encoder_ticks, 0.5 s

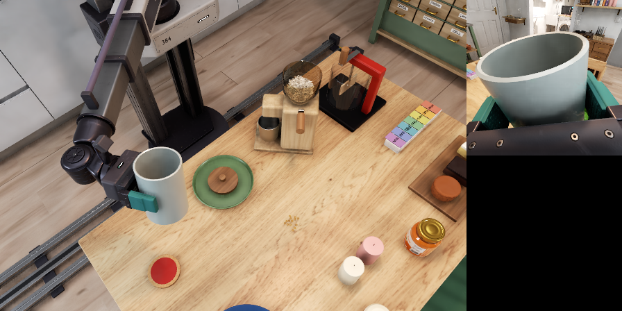R joints 44 134 153 90 -76 76, 697 -385 361, 85 53 0, 51 -83 24, 90. Torso joints 641. Camera 1071 -463 954, -46 31 -83, 65 75 -8
2553,134,153,3073,1182,2916,90,641

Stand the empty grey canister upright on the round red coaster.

2611,168,187,3075,1141,3058,80,641
